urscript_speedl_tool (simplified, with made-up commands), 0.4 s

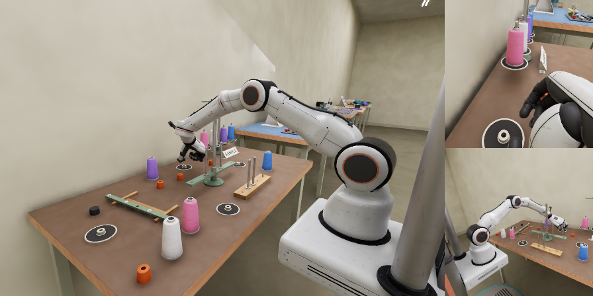R -184 406 1191, -37 87 32, 65 0 76, 22, tips 24 36 155, 24 97 156, 9 62 105, -14 57 94, -31 55 85. Base. Camera 458, 1 27 96, 100 -3 0

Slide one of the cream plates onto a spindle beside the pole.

speedl(in_tool([0.000, 0.001, 0.004, 0.00, 0.00, 0.00]), a=5)
rq_move(214)
set_thumb([0.000, 0.000, 0.000])
set_index([0.000, 0.000, 0.000])
set_middle([0.000, 0.000, 0.000])
set_ring([0.000, 0.000, 0.000])
set_little([0.000, 0.000, 0.000])
set_base([0.000, 0.000, 0.000])
